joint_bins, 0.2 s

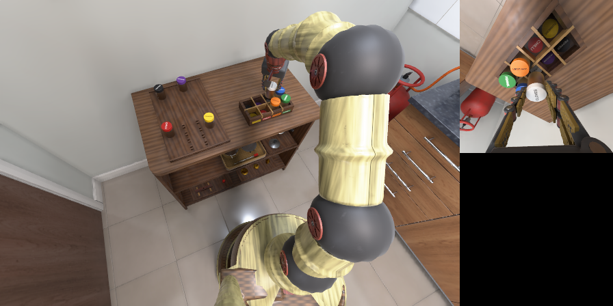R joints -2 14 29 81 -15 37 36, 733 -15 888, 34 -14 -93, 39 92 0, 44. Torso joints 63. Camera 43 190 1535, 47 -1 -88, -2 -100 0

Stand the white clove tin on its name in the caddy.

128 128 128 128 128 127 128 71 128
